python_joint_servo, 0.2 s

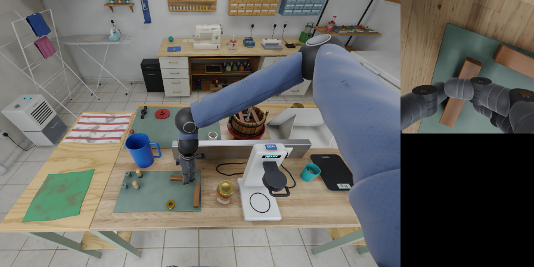R joints 93 14 -117 118 -61 -14 -6, 564 63 68, 6 8 -99, -96 -27 -8, 14, tips 0 -34 177, 15 -14 156, -15 19 178. Torso joints 899. Base. Head 0 46. Camera 138 -4 805, 69 0 -72, 0 -100 0
arm.servo_j([1.623, 0.250, -2.038, 2.058, -1.072, -0.241, -0.102])
arm.gripper.move(0.014)
arm.move_thumb(0.000, -0.034, 0.177)
arm.move_index(0.015, -0.014, 0.156)
arm.move_middle(-0.015, 0.019, 0.178)
torso.move(0.899)
base.move(0.000, 0.000, 0.000)
head.move(0.000, 0.803)

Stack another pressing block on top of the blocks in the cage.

arm.servo_j([1.615, 0.248, -2.045, 2.049, -1.063, -0.247, -0.115])
arm.gripper.move(0.013)
arm.move_thumb(0.000, -0.033, 0.177)
torso.move(0.900)
